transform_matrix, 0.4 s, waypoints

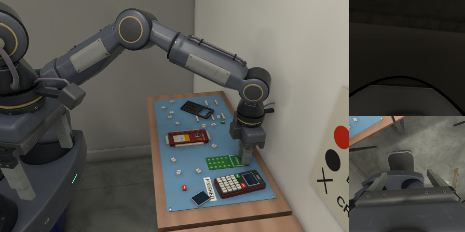R 285 -120 217, 0 0 -100, 0 -100 0, 110. L 645 169 15, 0 0 -100, 29 -96 0, 23. Base. Camera 559 -406 533, -15 81 -56, 99 17 -3
right matrix: 1.000 0.000 -0.002 0.285 0.000 -1.000 -0.001 -0.120 -0.002 0.001 -1.000 0.217; gripper: 0.110
left matrix: 0.958 0.287 0.001 0.645 0.287 -0.958 -0.004 0.169 0.000 0.004 -1.000 0.015; gripper: 0.023
base: 0.000 0.000 0.000

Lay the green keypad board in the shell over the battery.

right matrix: 1.000 0.000 -0.001 0.285 0.000 -1.000 -0.001 -0.120 -0.001 0.001 -1.000 0.218
left matrix: 0.958 0.287 0.002 0.645 0.287 -0.958 -0.004 0.169 0.001 0.005 -1.000 0.021; gripper: 0.009
base: -0.001 0.000 0.000
